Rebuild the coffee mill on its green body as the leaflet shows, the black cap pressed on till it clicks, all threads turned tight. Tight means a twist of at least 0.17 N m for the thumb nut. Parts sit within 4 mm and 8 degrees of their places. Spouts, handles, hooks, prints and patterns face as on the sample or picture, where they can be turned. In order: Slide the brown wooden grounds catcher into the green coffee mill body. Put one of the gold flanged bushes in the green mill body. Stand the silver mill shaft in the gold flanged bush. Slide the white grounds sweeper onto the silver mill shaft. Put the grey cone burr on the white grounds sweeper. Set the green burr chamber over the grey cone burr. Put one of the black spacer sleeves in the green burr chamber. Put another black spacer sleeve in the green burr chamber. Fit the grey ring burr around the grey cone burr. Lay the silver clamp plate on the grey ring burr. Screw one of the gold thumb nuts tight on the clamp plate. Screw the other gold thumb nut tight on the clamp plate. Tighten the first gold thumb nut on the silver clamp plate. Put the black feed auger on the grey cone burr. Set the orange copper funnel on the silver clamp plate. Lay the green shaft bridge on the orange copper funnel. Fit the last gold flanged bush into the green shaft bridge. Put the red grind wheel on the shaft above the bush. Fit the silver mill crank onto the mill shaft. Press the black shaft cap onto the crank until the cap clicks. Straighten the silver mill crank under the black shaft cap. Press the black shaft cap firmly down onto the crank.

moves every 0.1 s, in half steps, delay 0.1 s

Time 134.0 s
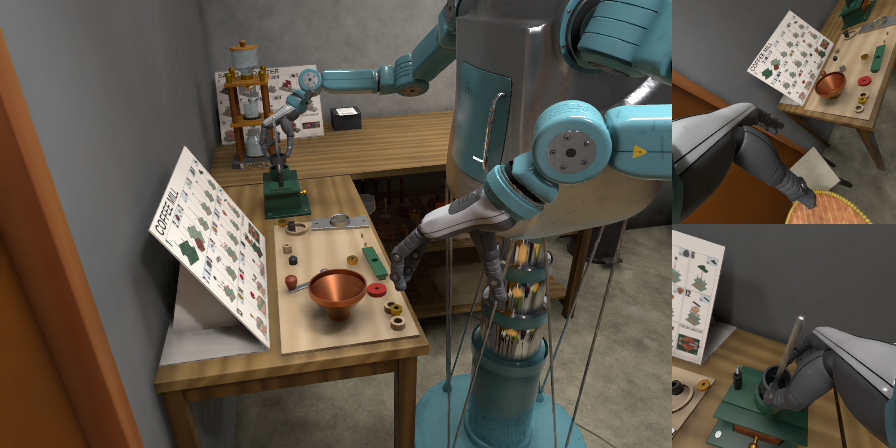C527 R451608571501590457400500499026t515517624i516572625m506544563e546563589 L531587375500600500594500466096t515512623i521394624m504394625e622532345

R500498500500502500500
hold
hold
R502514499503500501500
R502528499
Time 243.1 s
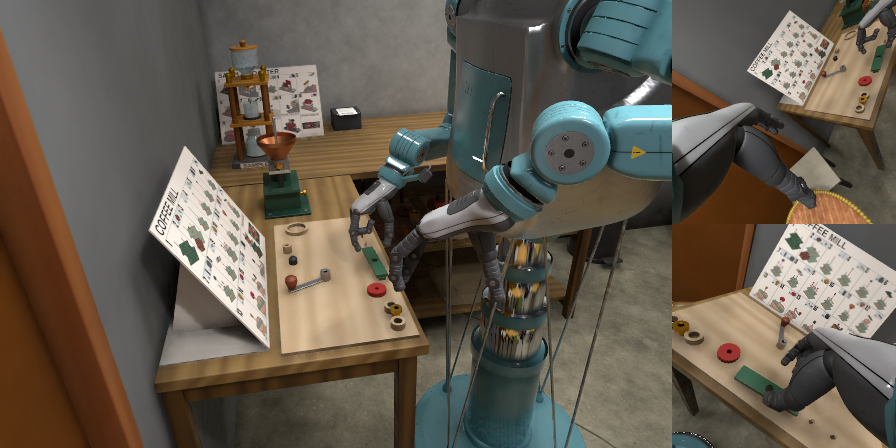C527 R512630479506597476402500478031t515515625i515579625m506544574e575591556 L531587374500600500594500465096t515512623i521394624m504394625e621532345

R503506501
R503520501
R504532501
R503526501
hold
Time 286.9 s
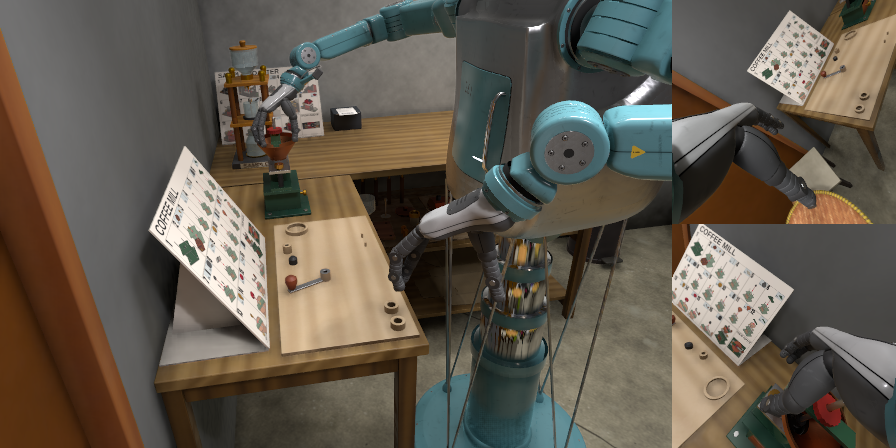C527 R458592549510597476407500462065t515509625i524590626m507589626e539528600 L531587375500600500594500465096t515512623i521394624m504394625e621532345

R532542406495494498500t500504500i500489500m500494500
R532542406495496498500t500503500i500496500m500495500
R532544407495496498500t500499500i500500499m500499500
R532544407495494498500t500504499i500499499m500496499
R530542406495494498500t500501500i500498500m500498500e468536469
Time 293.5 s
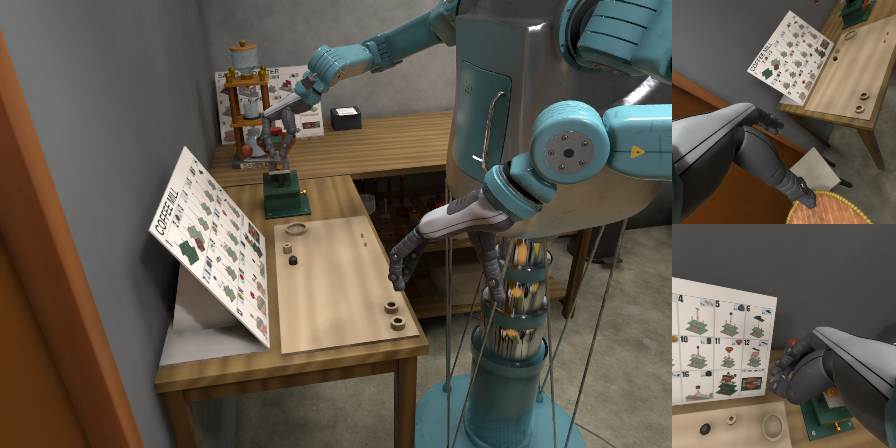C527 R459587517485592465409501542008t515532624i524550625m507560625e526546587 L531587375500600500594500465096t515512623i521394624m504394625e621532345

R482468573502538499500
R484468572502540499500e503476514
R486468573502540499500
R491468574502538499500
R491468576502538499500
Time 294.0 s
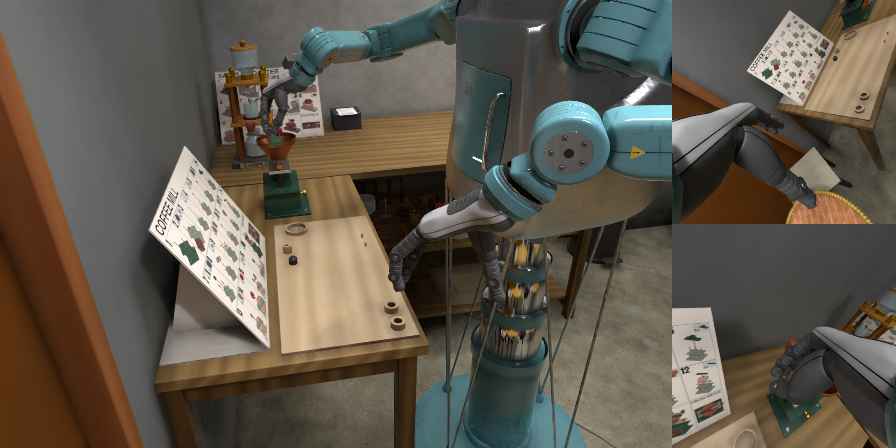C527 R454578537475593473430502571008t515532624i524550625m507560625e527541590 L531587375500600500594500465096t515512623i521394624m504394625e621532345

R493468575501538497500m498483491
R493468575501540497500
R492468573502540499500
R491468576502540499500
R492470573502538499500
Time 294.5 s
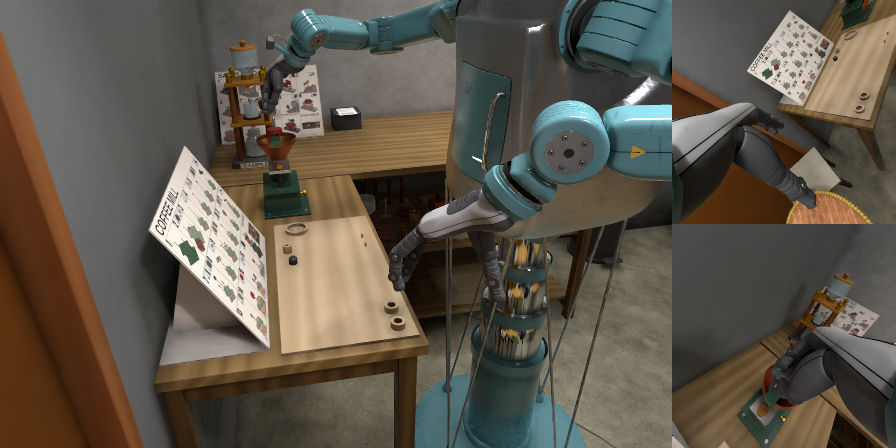C527 R452570558468593484460502592008t515532624i524550625m504559625e529537593 L531587375500600500594500465096t515512623i521394624m504394625e621532345

R493476562502532499500
R496484548502524499500
R497492527502514499500
R499496509
R500500500
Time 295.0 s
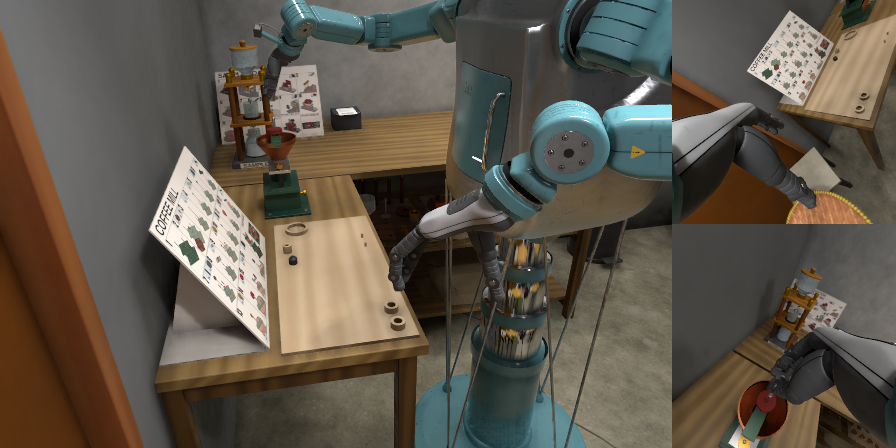C527 R450565570466594492481502598008t515532624i524550625m504559625e528535593 L531587375500600500594500465096t515512623i521394624m504394625e621532345

hold
hold
Rt500520493m501483490
R500504500
R499526498509500501500e499502498
R499548496516498503500
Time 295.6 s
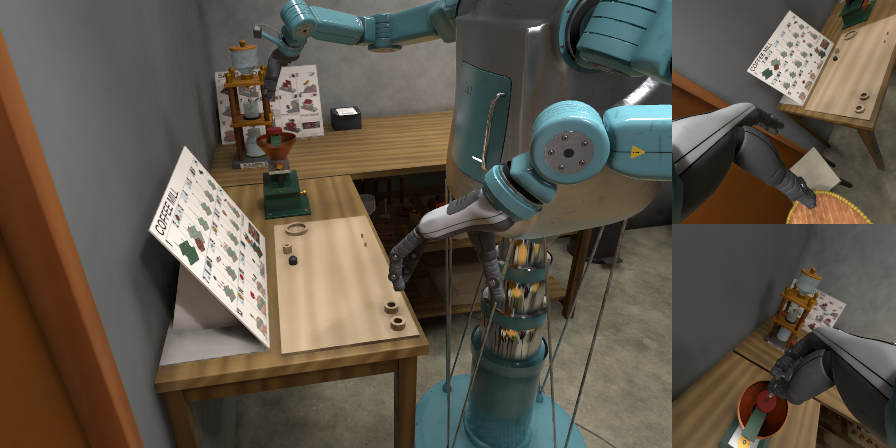C527 R450566571466594493481500598008t515532624i524550625m505559625e528535593 L531587375500600500594500465096t515512623i521394624m504394625e621532345

R498556494513498502500
R499550496509498501500t499517495i499496498m500484492
R499530498t499513496i499498499m500486493
R500510500
hold
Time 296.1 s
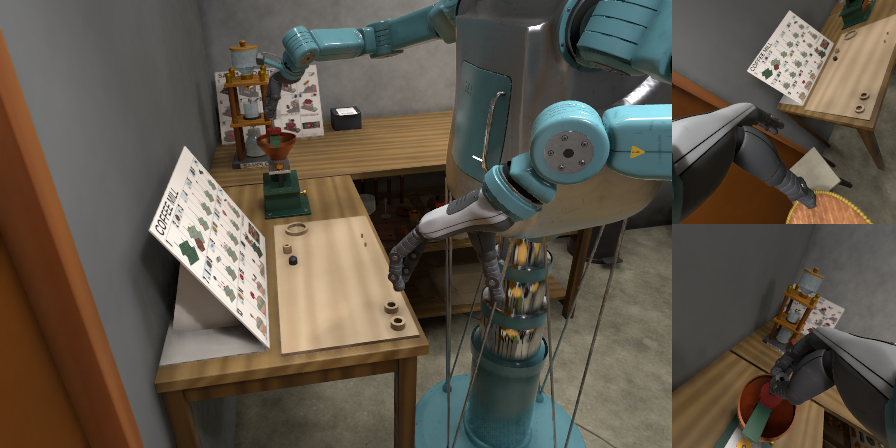C527 R450577570465594501480492598009t515531624i524550625m506559625e528539591 L531587375500600500594500465096t515512623i521394624m504394625e621532345

hold
R500514500500502500500
R500528500500504500500
R500532500
R502530499500502500500
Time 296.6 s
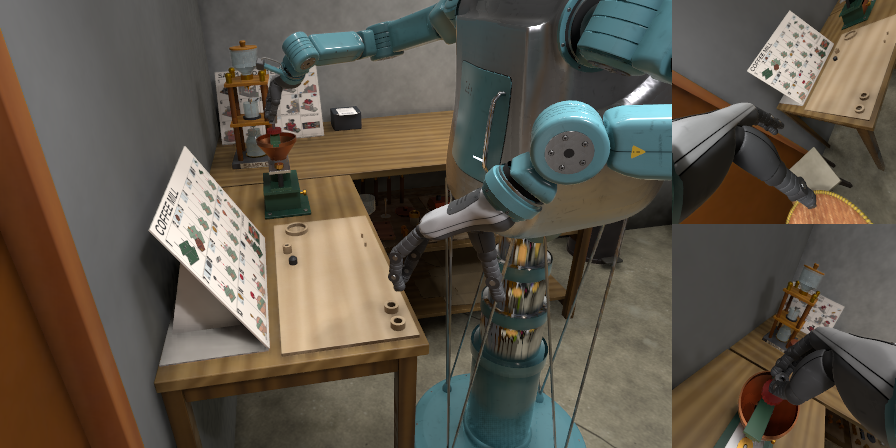C527 R450581570465594501481492598009t515531624i523551625m506559625e528540591 L531587375500600500594500465096t515512623i521394624m504394625e621532345

R502518499500502500500
R500506500
hold
hold
hold
R500500500500508500500
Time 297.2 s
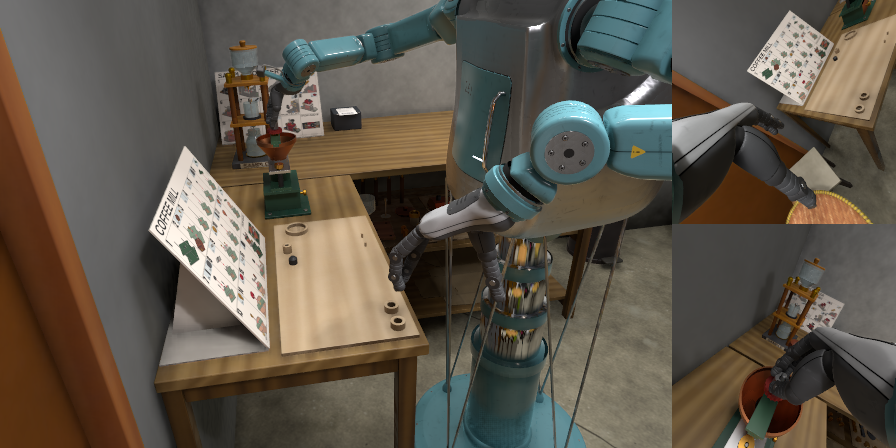C527 R450584570465594502482492598009t515531624i523551625m506559625e528541590 L531587375500600500594500465096t515512623i521394624m504394625e621532345

R499500498500514500500
R499500498500510500500
hold
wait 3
R498500501
hold
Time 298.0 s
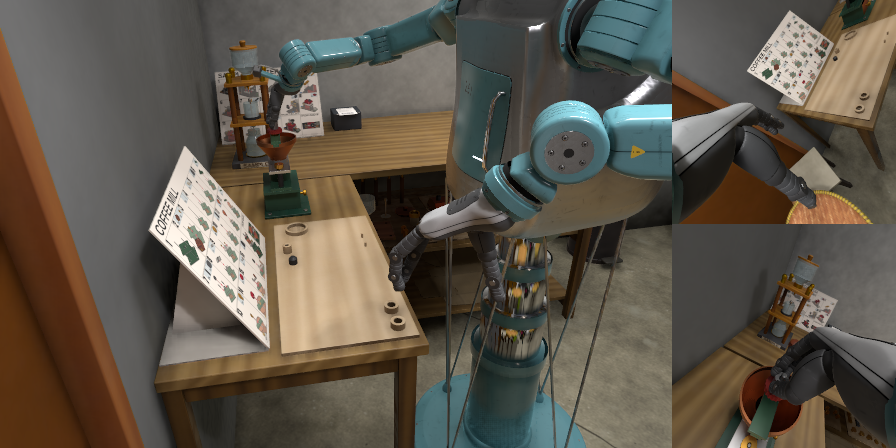C527 R450584570465594504489492599009t514531624i523551625m506559625e526543589 L531587375500600500594500465096t515512623i521394624m504394625e621532345

R498502501
hold
hold
R500500500500506500500
R500500500500510500500
hold
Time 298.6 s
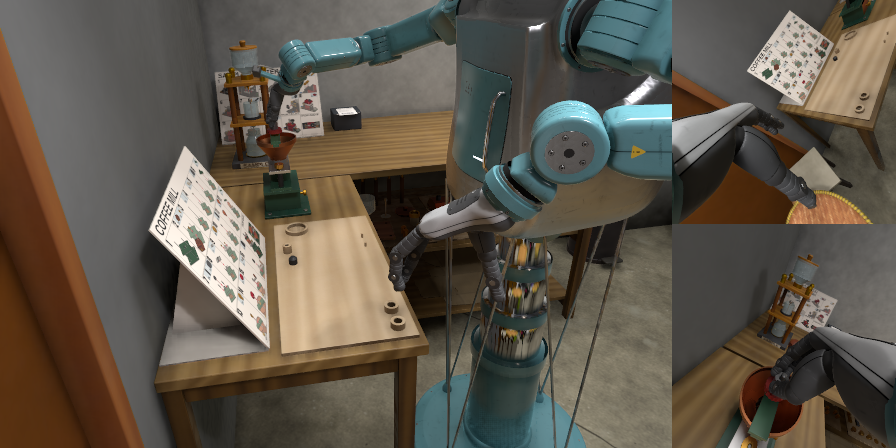C527 R450584570465594504490492599009t514531624i523551625m506559625e526543588 L531587375500600500594500465096t515512623i521394624m504394625e621532345

hold
Rt500511497i500499499m500489495
R500498500t500504500i500499500m500496499
Rt500499500i500501500m500501500
Rt500499500i500501500m500501500
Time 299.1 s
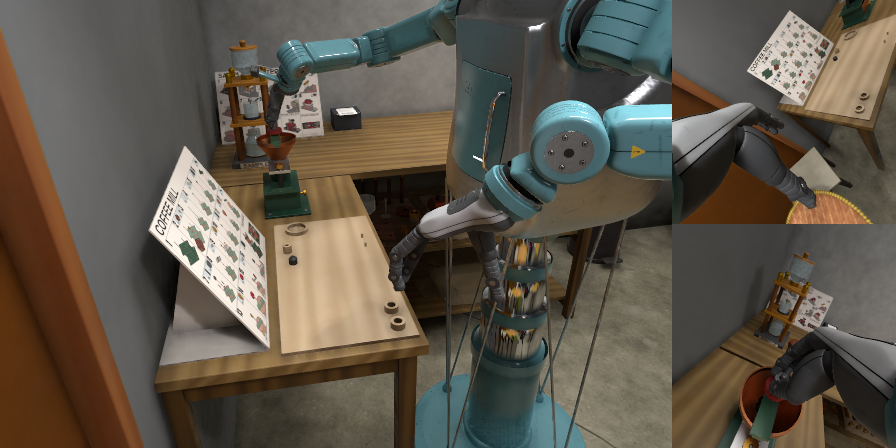C527 R450584570466594505493492599010t514530624i524551625m506559625e525543588 L531587375500600500594500465096t515512623i521394624m504394625e621532345

Rt500499499i500502499m500502499
Rt500498499i500503500m500502499
Rt500495500i501508501m500505500
R500498500t500492500i500517500m500510500
R500492500t501494500i500516500m500507500
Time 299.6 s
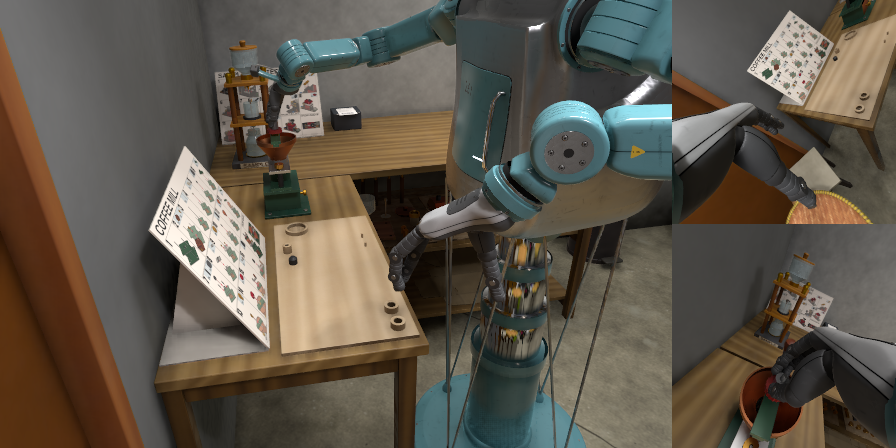C527 R450584570465594505493492599017t514527624i524555625m506563625e525543588 L531587375500600500594500465096t515512623i521394624m504394625e621532345

R500484500t501498500i499511500
R500466500m501501500
R500452500
R500464500
R500486500
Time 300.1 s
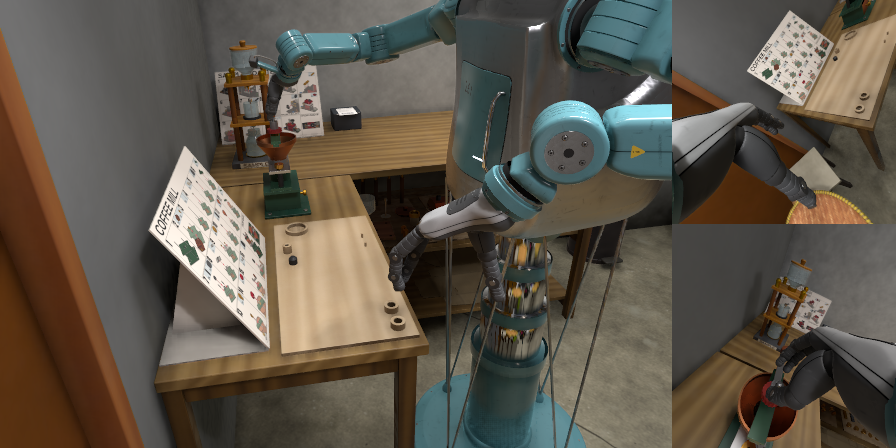C527 R450577570465594505493492599033t515522624i523570625m506570625e525541588 L531587375500600500594500465096t515512623i521394624m504394625e621532345

hold
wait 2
Rt500500501i500502501m500499500
Rt500492502i499510502m499492496
Rt500480502i496523501m498476477
Rt500471500i495529499m499476462
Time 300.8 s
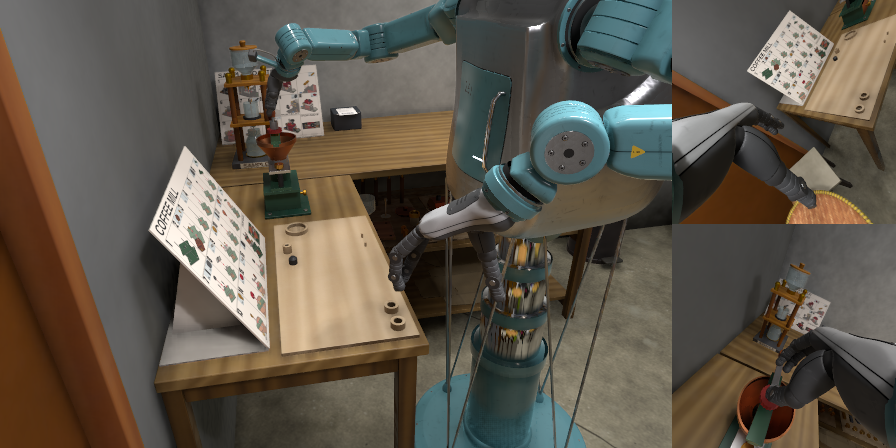C527 R450575570466594505493492599035t515521625i523574626m506569624e524541588 L531587375500600500594500465096t515512623i521394624m504394625e621532345

Rt501474498i495525497m499484461
Rt500483497m501495472
Rt500492498i496505498m501499487
Rm501499494
Rm500500497
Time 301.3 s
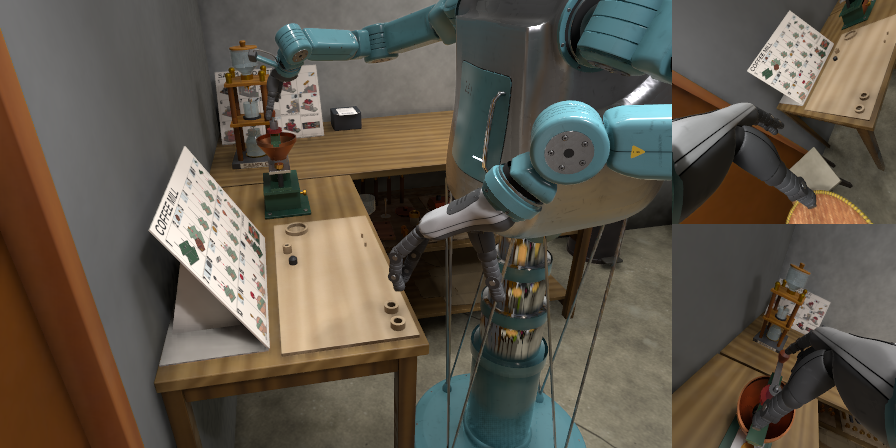C527 R450575570466594505493492599070t515489623i517605624m506544577e524541588 L531587375500600500594500465096t515512623i521394624m504394625e621532345

Rm500500498
R498496490500498500500t500506501i500495501m500500499
R498486471499494498500t500512501i500490501
R495498444500486494500t500515501i500488501e475502479
R493526422500480489500t500513500i500487500e469514467
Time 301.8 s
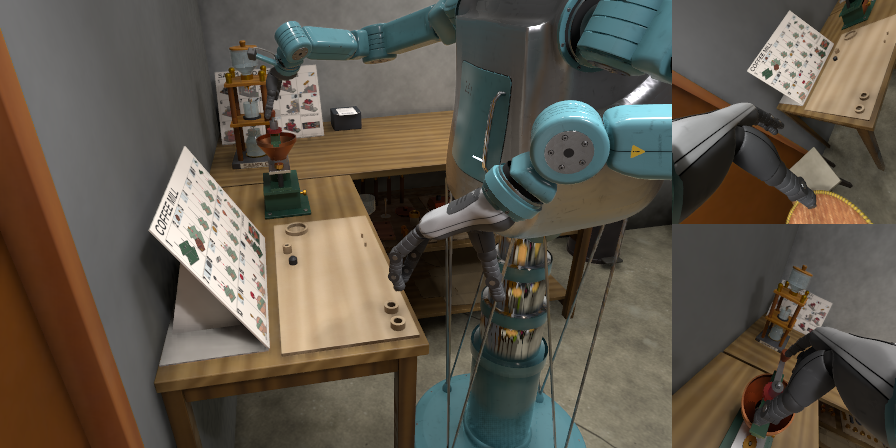C527 R449574566466594504490492599059t515496624i515598625m506544574e523541587 L531587375500600500594500465096t515512623i521394624m504394625e621532345

R490550408500476489500t500512500i500487500e467526457
R490562408500476489500t500513500i500487500
R494566408500476489500t500503500i500496500
R499566409500476489500t500506500i500495500m500500499
R503566409500476489500t500501500i500498500m500499500
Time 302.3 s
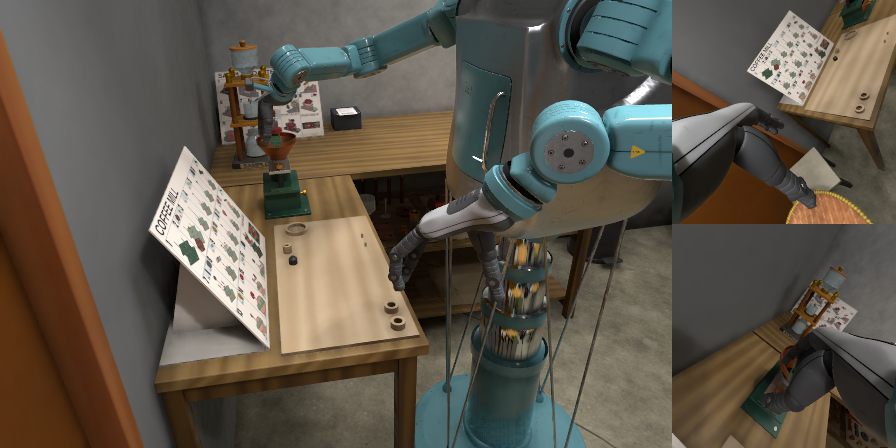C527 R448588542476597499468493595036t515512624i515582625m506544574e515547576 L531587375500600500594500465096t515512623i521394624m504394625e621532345

R507566413500476489500t500503500i500495500m500499500
R513568412500476489500t500503500i500496500m500500501e487528452
R519568412503476490500t500504500e489526451
R525566412503476490500t500505500i500495500m500500499
R533566414503476490500t500501500i500499500m500500499
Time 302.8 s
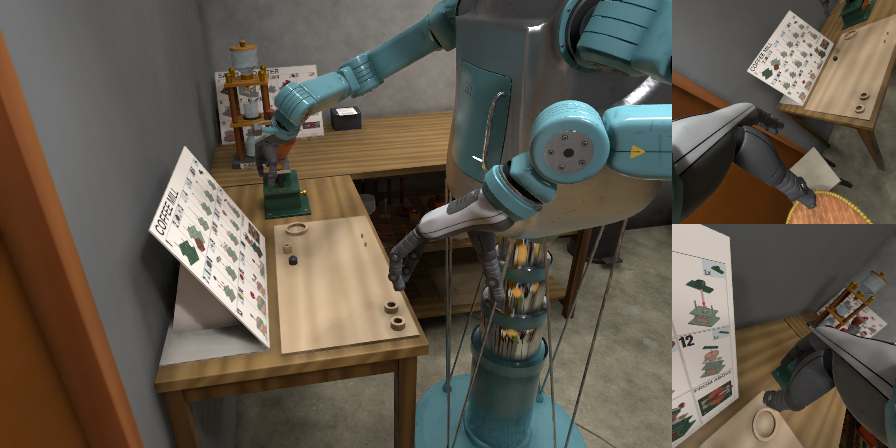C527 R451606518486599496448496585029t515516624i515577625m506543575e511556562 L531587375500600500594500465096t515512623i521394624m504394625e621532345

R536566417503476490500t500503500i500496500
R539566420505476490500t500499500i500501500
R541566419505476492500m500500501e503526444
R542570421503478490500t500499500e505526443
R535566432502480493500e508524446
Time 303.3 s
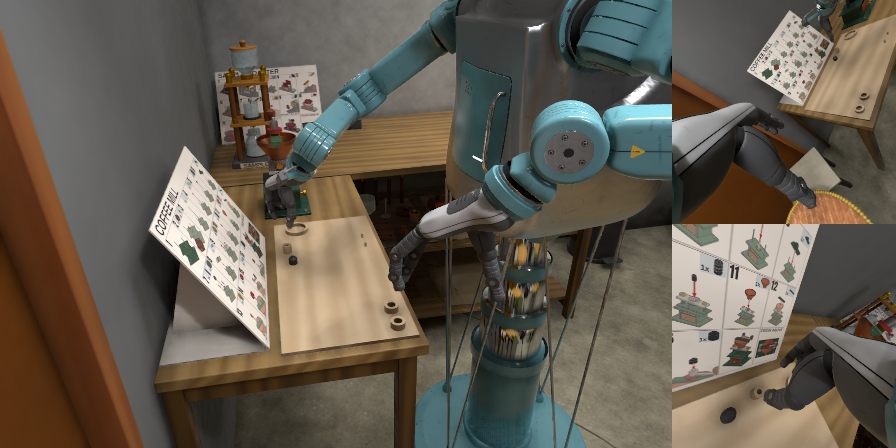C527 R462624496496600499430498571027t515517624i515575625m506543574e511564547 L531587375500600500594500465096t515512623i521394624m504394625e621532345

R526560448502484495500
R516542469501490496500
R508520487
R501504497500500500500
hold
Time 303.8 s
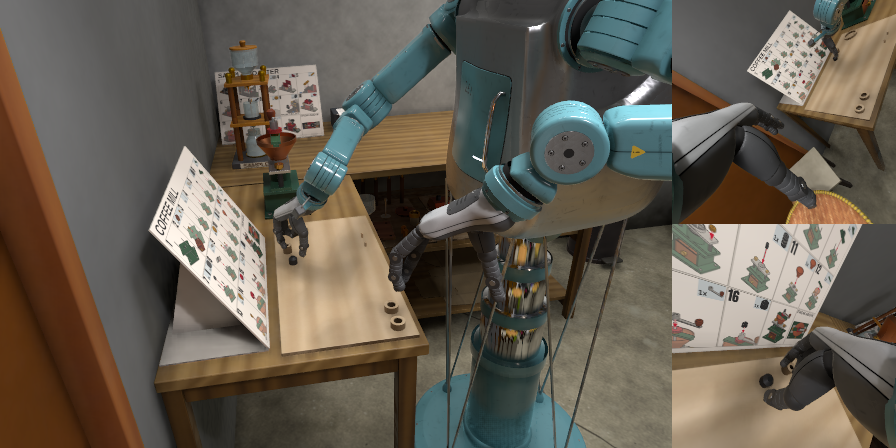C527 R467635487500600500423500564027t515517624i515575625m506543575e513569537 L531587375500600500594500465096t515512623i521394624m504394625e621532345

hold
R497512497t500503500i500498500
R494524494t500506500i500496500
R496528495i500496500
R499524498t500505500i500496500
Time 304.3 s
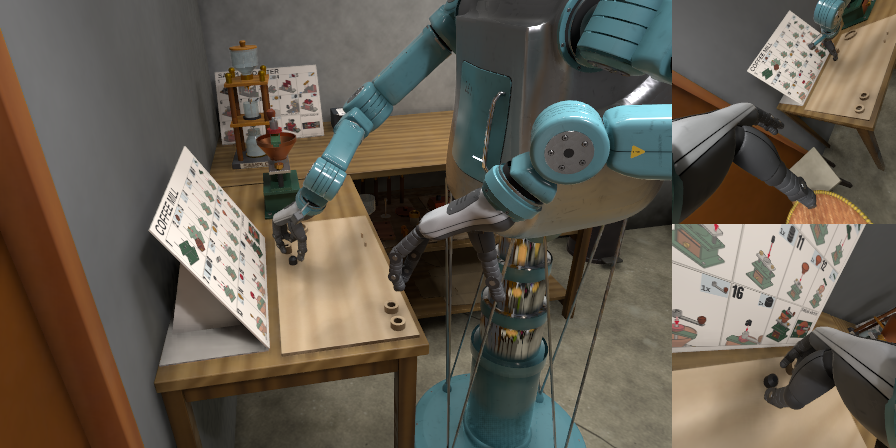C527 R466638486500600500424500564022t515521625i515573625m506543575e514570535 L531587375500600500594500465096t515512623i521394624m504394625e621532345

R500516500t500504500i500496500
R500506500t500504500i500496500
Rt500505500i500496500
Rt500505500i500496500
Rt500505500i500496500
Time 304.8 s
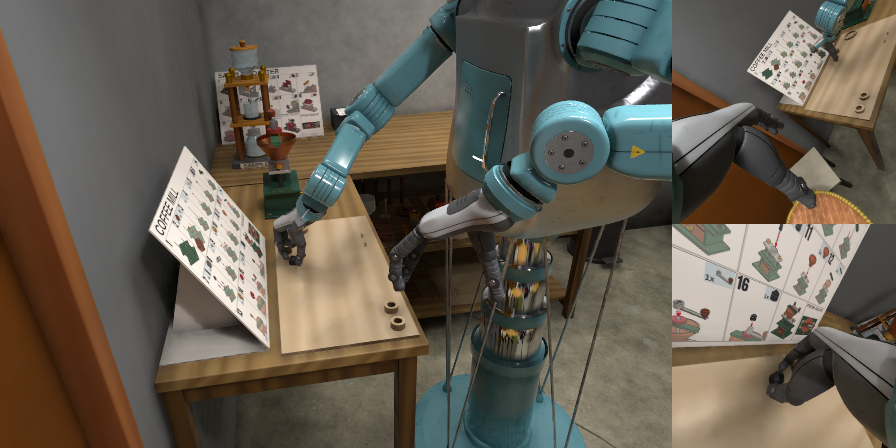C527 R466641486500600500424500564013t516527625i516568625m506543575e514571533 L531587375500600500594500465096t515512623i521394624m504394625e621532345

Rt500505500i500496500
Rt500504500i500496500
Rt500505500i500495500
Rt500502499i500498499
Rt500506498i501494498m500500498
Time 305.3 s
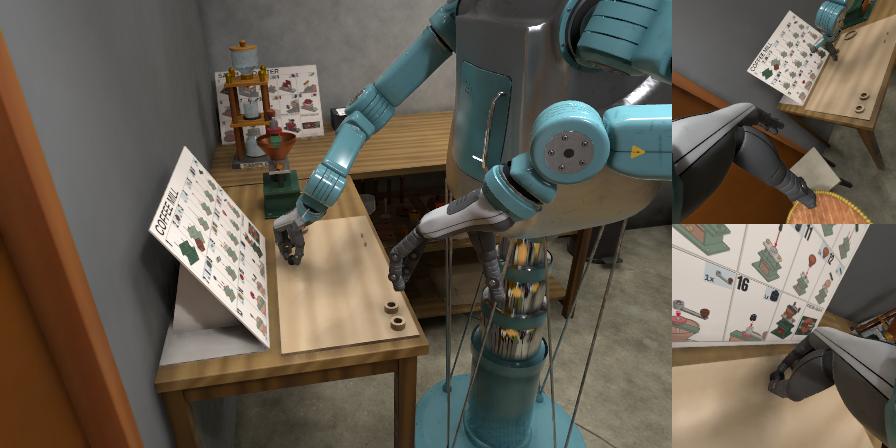C527 R466641486500600500424500564006t516532625i515564626m506543575e514571534 L531587375500600500594500465096t515512623i521394624m504394625e621532345

Rt500510497i501491497m500500497
Rt500510497
Rt501510497i501490497m500500497
Rt501510497m500500497
Rm500500497
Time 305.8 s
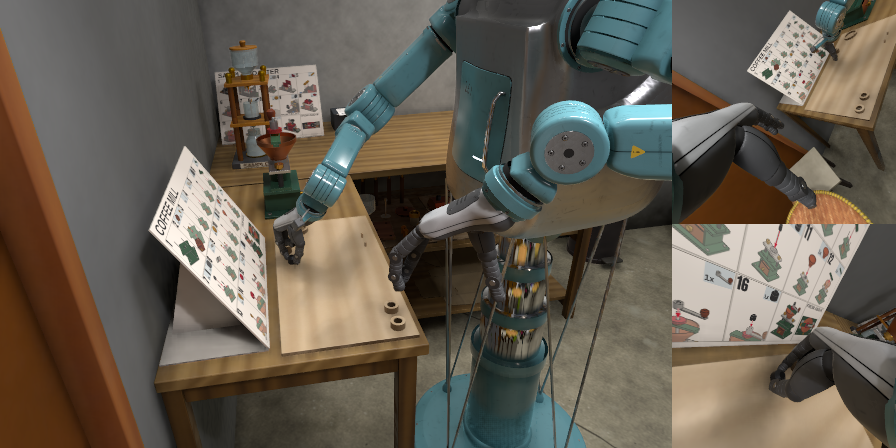C527 R466641486500600500424500564005t515533624i515563625m506543571e514571534 L531587375500600500594500465096t515512623i521394624m504394625e621532345

Rm500500497
hold
Rm500500497
hold
Rm500500497
R499496503
R497476516m500501497
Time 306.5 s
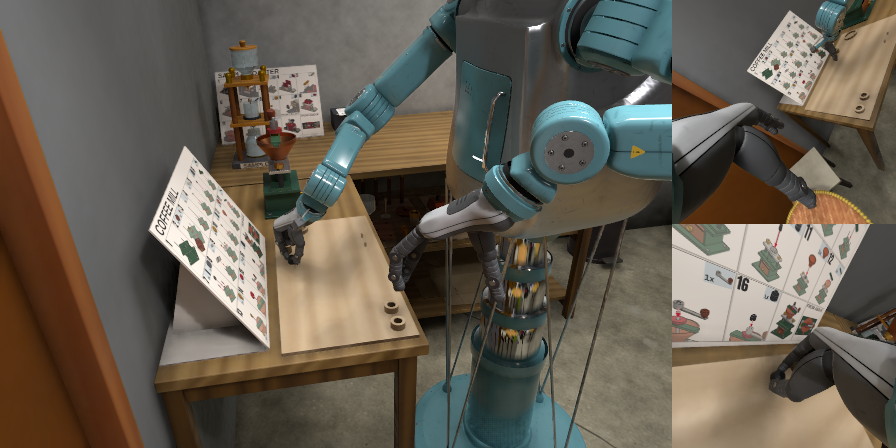C527 R466641486500600500424500564005t515533624i515563625m507544565e514571534 L531587375500600500594500465096t515512623i521394624m504394625e621532345

R493454534
R489436557e485472569
R487428575e486464584
R486426584e493460587
R485426586e499458585
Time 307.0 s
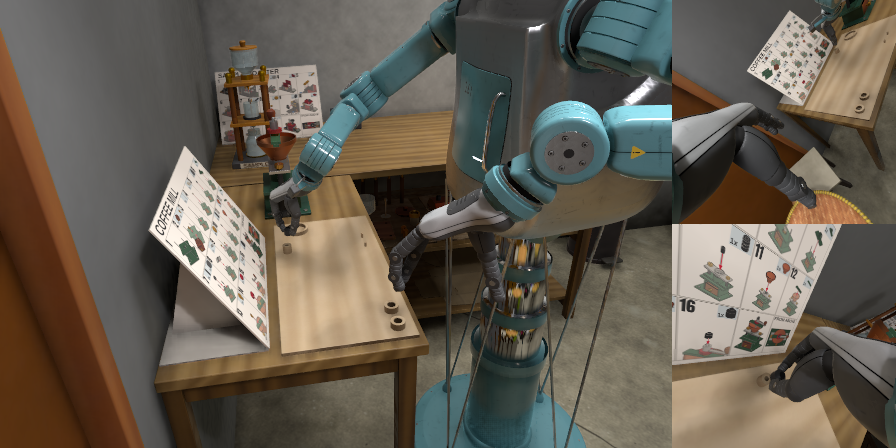C527 R464626499500600500424500564005t515533624i515563625m507545563e512566547 L531587375500600500594500465096t515512623i521394624m504394625e621532345

R485426586
R485428588
R485428588
R485428586
R485428586
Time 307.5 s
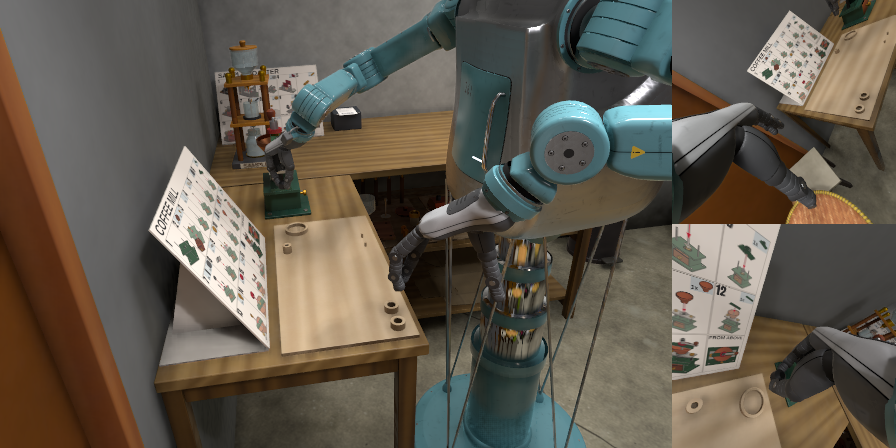C527 R460607523500600500424500564005t515533624i515563625m507545563e514554569 L531587375500600500594500465096t515512623i521394624m504394625e621532345

R483426587e523444562
R485428586e526442559
R485428586
R485428588502500499500
R485426588
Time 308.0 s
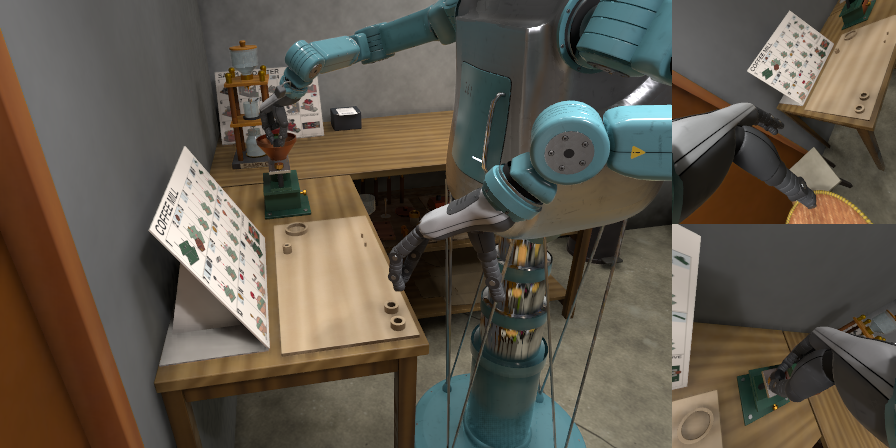C527 R456587546500600500424500564005t515533624i515563625m507545563e521540585 L531587375500600500594500465096t515512623i521394624m504394625e621532345

R485428586
R484430585
R487442575
R490456559
R495476532
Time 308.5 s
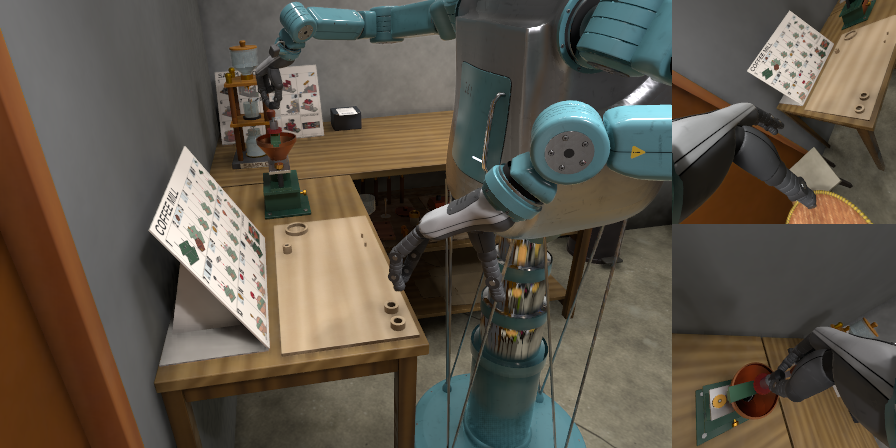C527 R452570567500600500423500564005t515533624i515563625m507545563e530530595 L531587375500600500594500465096t515512623i521394624m504394625e621532345

R498490511
hold
hold
hold
R499526496
R498548494
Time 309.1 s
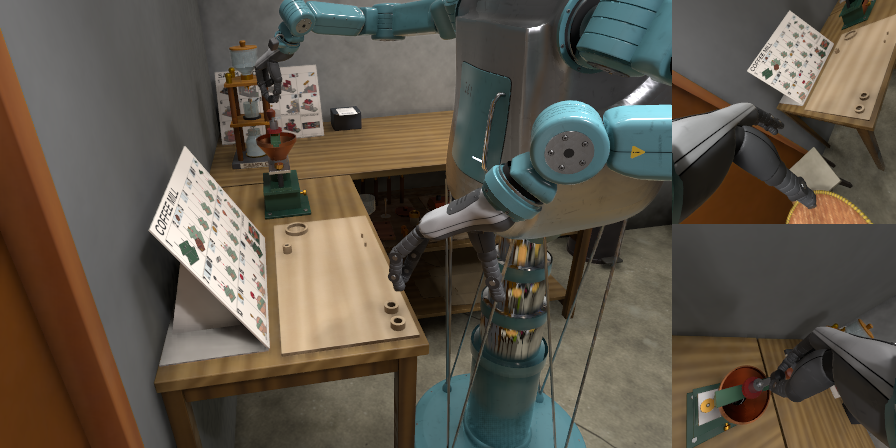C527 R452568570500600500424500564005t515533624i515563625m507545563e531529596 L531587375500600500594500465096t515512623i521394624m504394625e621532345

R496554495
R497544499
R500528500
hold
hold
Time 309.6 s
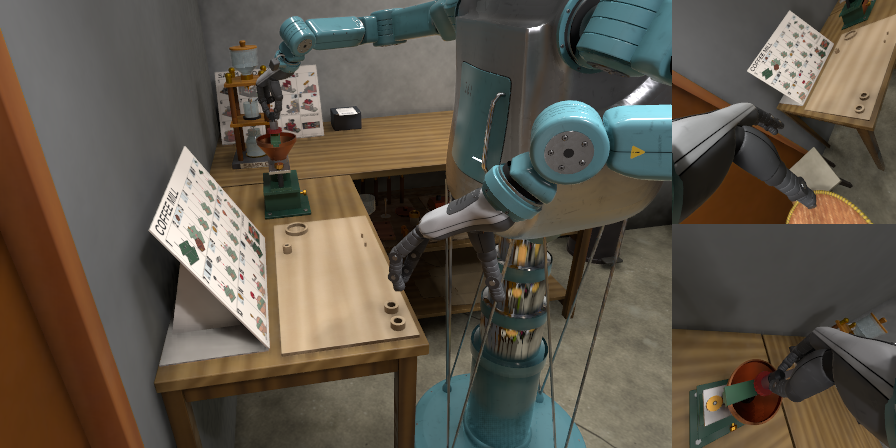C527 R451579569500600500424500565005t515533624i515563625m507545563e531532595 L531587375500600500594500465096t515512623i521394624m504394625e621532345

hold
hold
hold
R501498497
hold
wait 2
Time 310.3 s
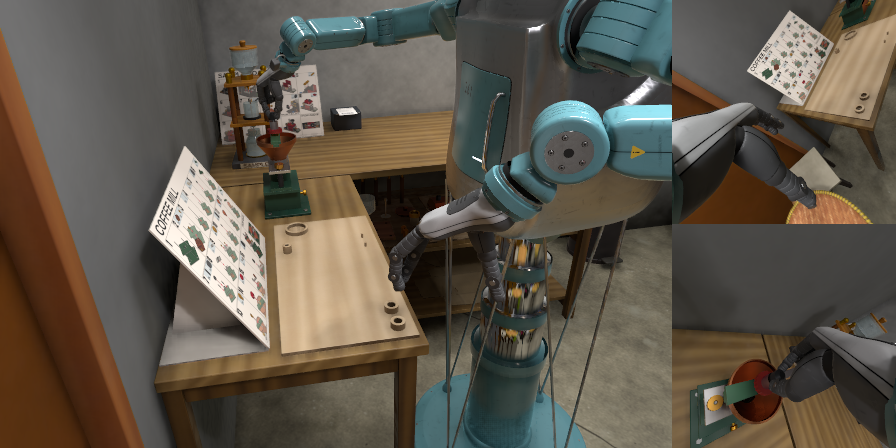C527 R451579569500600501424500564005t515533624i515563625m507545563e531532595 L531587375500600500594500465096t515512623i521394624m504394625e621532345

R500504500
R500508500
R501508502
hold
hold
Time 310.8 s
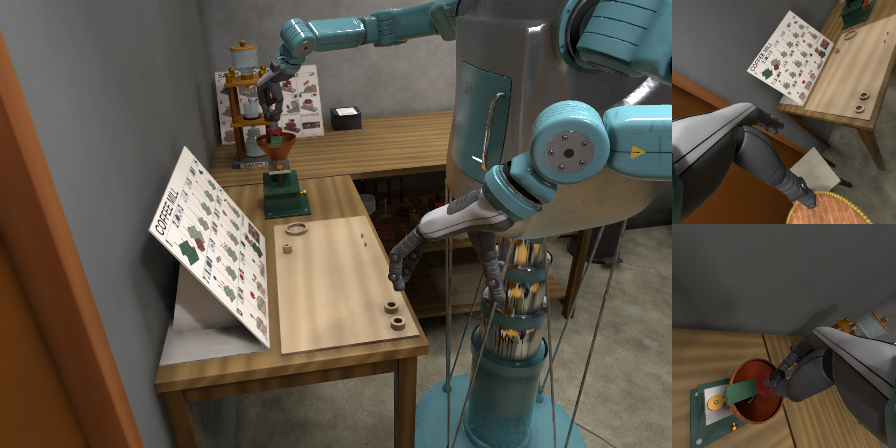C527 R451580569500600500424500564005t515533624i515563625m507545563e531532595 L531587375500600500594500465096t515512623i521394624m504394625e621532345

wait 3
R500502500
hold
hold
R500500500t500505499i501495499
Rt500499500i500499500
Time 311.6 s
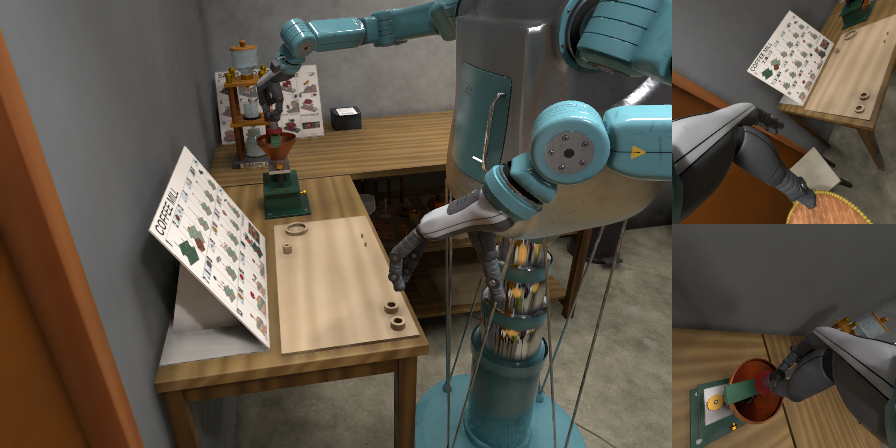C527 R452580569500600500424500564005t515533624i515563625m507545563e531532595 L531587375500600500594500465096t515512623i521394624m504394625e621532345

R500498500i500501500
Rt500498500i500502500
R500500500t500498500i500502500
Rt500497500i500503500
Rm500500501
R500498500t500497500i500501500m500499505
R499490503t500497500m500500506
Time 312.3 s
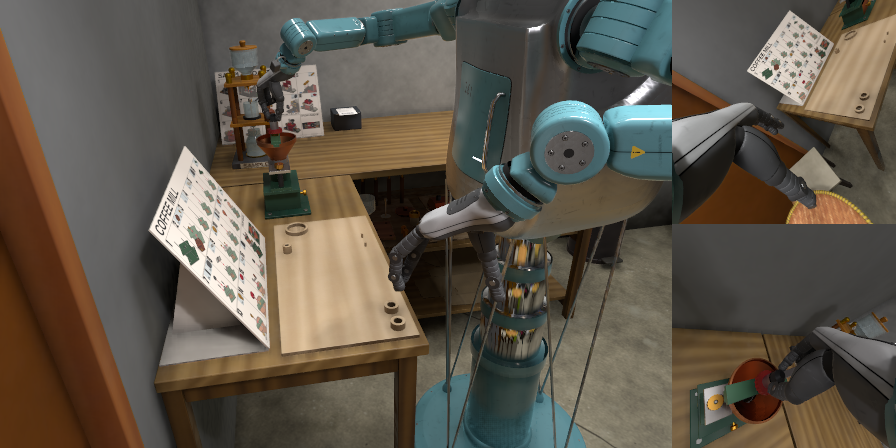C527 R452580569500600500424500564012t515529624i515567625m507545563e531532595 L531587375500600500594500465096t515512623i521394624m504394625e621532345

R499482503m500500506
R499476503m500498504
R499476503m500499504
R499484503m500499503
hold
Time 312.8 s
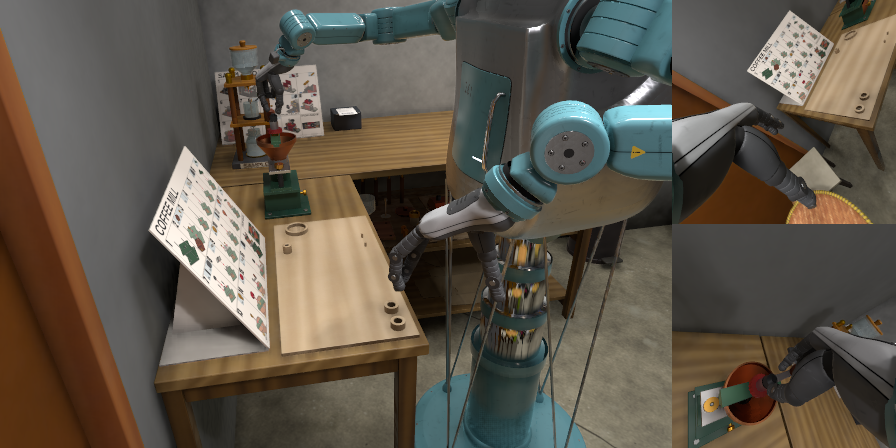C527 R451575570500600500424500564013t515526624i515567625m507543571e531531595 L531587375500600500594500465096t515512623i521394624m504394625e621532345

R500500500m500501502
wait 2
Rt500505500i500495500
hold
R500500500498500501500t500505500i500495500
Rt500504500i500495500
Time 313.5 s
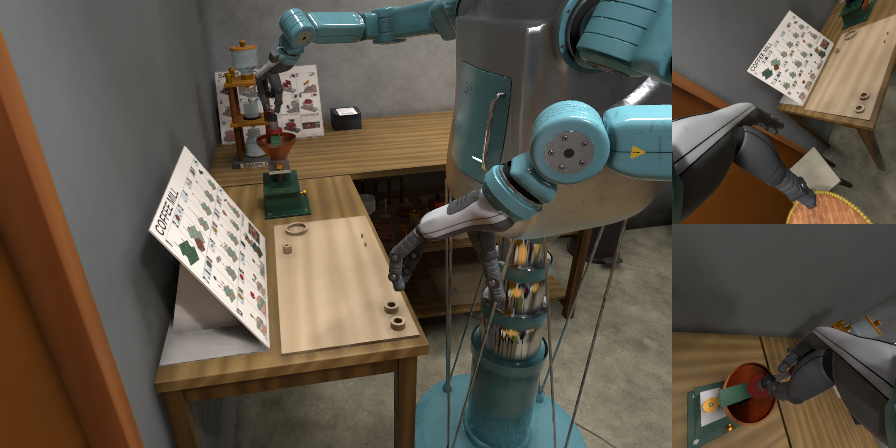C527 R451575570500600500424500564008t515530624i515563625m507544574e531531595 L531587375500600500594500465096t515512623i521394624m504394625e621532345

Rt500504500i500495500
Rt500504500i501495500
R500504500t500504500i501494500
R500508500t500504500i501495500
R500512500t500505500i501495500
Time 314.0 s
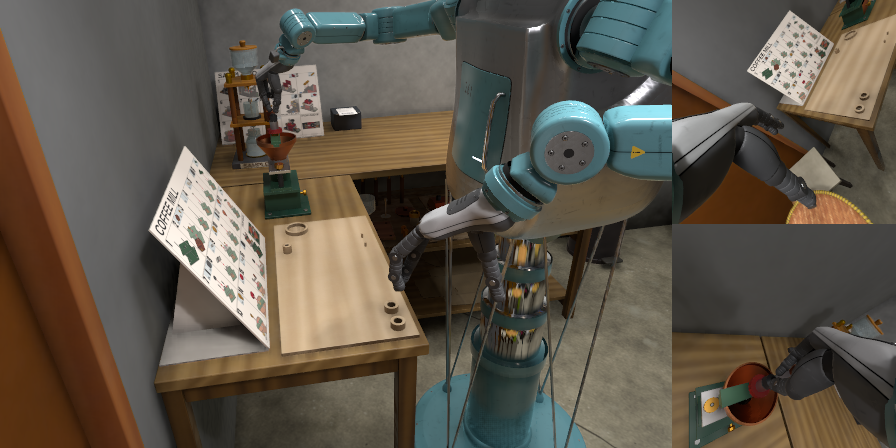C527 R451575570500600500424500564000t515536624i516556626m507544574e531531596 L531587375500600500594500465096t515512623i521394624m504394625e621532345

R500512500t500505500i501495500
R500512500t500505500i500497500e500496500
R502514499t500502499i500497499
R502520499t501508497i501492497m500500499
R503524501t501511496i502488496m500500497
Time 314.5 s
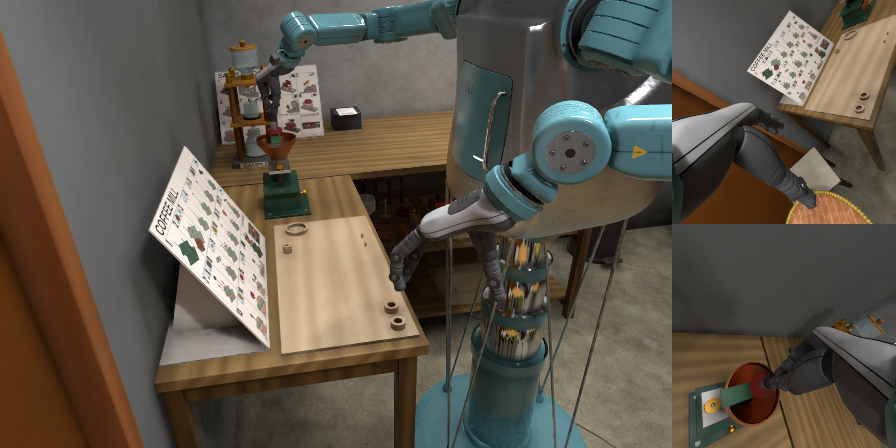C527 R451576570499600500424499565000t515539625i516553626m507544574e532530596 L531587374500600500594500465096t515512623i521394624m504394625e621532345

R503528501i502488496
R504532499t501512496i502487495m500500497
Rt501510497i502490496m500500497
Rt501508498i501492497m500500497
hold
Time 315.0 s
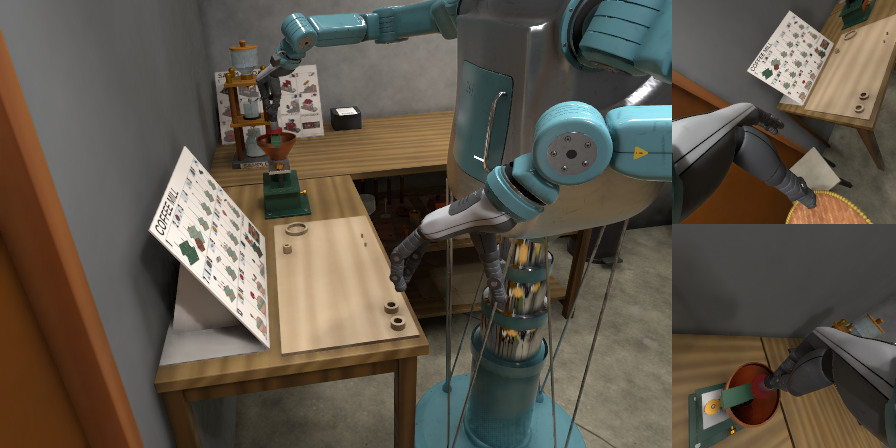C527 R451577570498600500424498565000t515540624i517551626m507544569e532531596 L531587374500600500594500465096t515512623i521394624m504394625e621532345

Rm500500498
hold
R503522501t501505498i501494498
R501506502t501495500i500506501m500500503
R501492502t500483500i498519501m500500506
R500482500t500480500i498521501m499500506
R499474509500496500500t500483500i499520499m499500505
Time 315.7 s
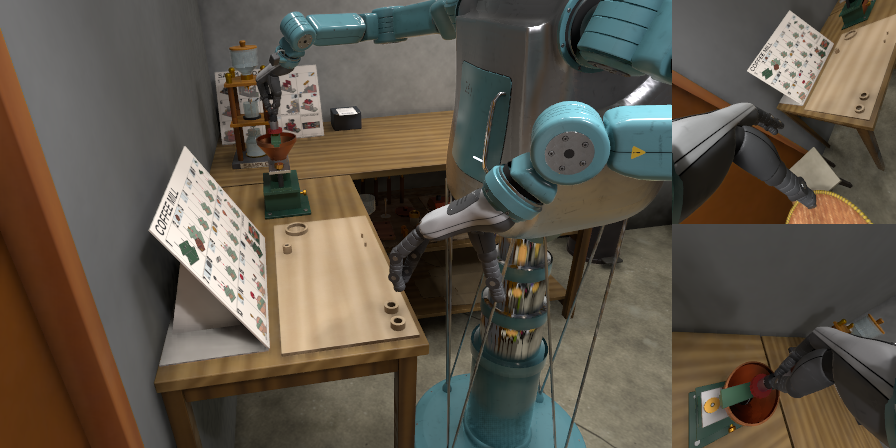C527 R451576570500600500424500564000t515536624i516556626m507544570e532531596 L530587375500600500594500465096t515512623i521394624m504394625e621532345

R494474525500488500500i500509499m500500502
R488488549500478500500t500497500m500500501
R481506571500468500500
R481518577500466500500
R483522566500472500500
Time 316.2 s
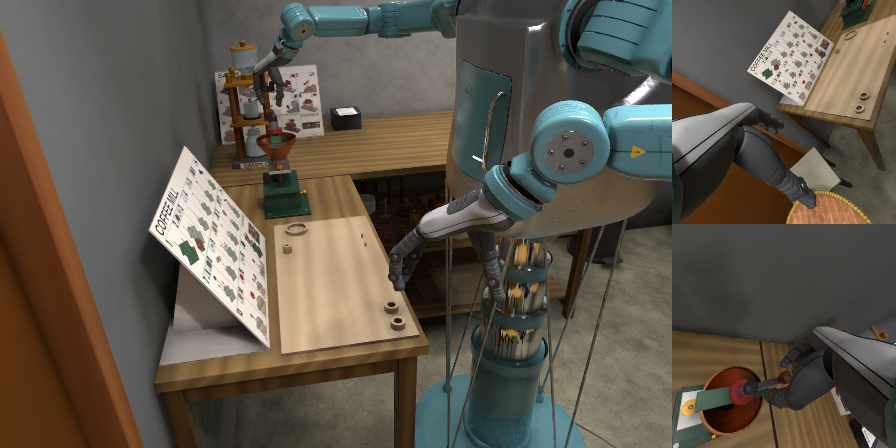C527 R449572579500600500415500552025t515519624i515575626m506544574e536527599 L531587375500600500594500465096t515512623i521394624m504394625e621532345

R490518544500480500500
R496510518
hold
R500500500
hold
R500502500
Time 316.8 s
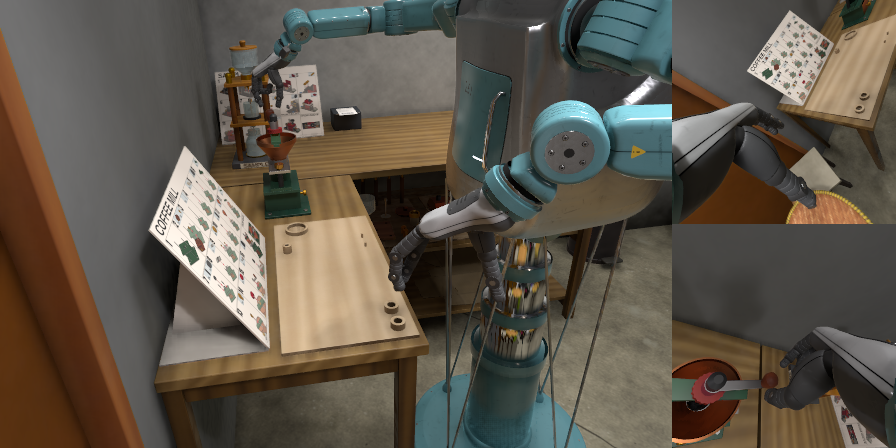C527 R446576589500600500408501539025t515519624i515575626m506544574e540526600 L531587375500600500594500465096t515512623i521394624m504394625e621532345

R498512501501500502500
R494524502
R494530502
R498528501
R500516500
